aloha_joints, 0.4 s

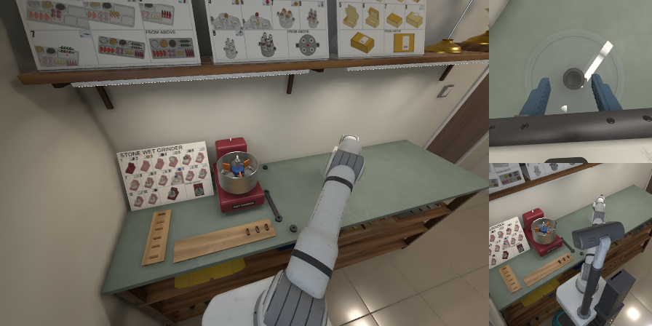R joints 49 66 44 -2 42 4, 612 -642 99, 29 -37 -88, -78 -62 0, 56. Torso joints 548. Base. Camera 6 126 731, 75 -21 -63, -27 -96 0
[0.855, 1.151, 0.769, -0.034, 0.731, 0.065, 0.51, 0.548, 0.000, 0.000, 0.000]

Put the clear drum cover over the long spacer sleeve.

[0.860, 1.196, 0.772, -0.034, 0.648, 0.062, 0.51, 0.548, 0.000, 0.000, 0.000]
